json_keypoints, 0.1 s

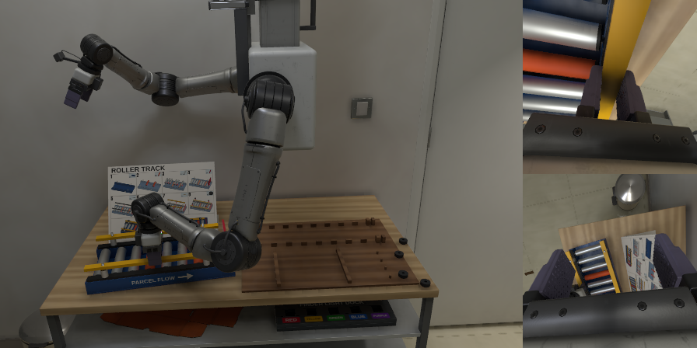R 635 -90 540, 50 0 -87, 0 -100 0, 94. L 395 154 94, 0 0 -100, -14 99 0, 21. Base. Camera 95 1270 810, -2 -93 -37, -100 4 -3
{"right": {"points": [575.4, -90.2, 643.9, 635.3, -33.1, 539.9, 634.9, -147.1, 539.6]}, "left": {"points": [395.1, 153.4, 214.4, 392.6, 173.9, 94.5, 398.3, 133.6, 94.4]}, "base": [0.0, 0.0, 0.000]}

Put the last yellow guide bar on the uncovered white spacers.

{"right": {"points": [575.3, -90.2, 643.7, 635.2, -33.1, 539.8, 634.9, -147.1, 539.5]}, "left": {"points": [393.8, 152.8, 209.4, 391.8, 170.3, 89.5, 396.6, 135.9, 89.4]}, "base": [-0.1, 0.0, 0.000]}
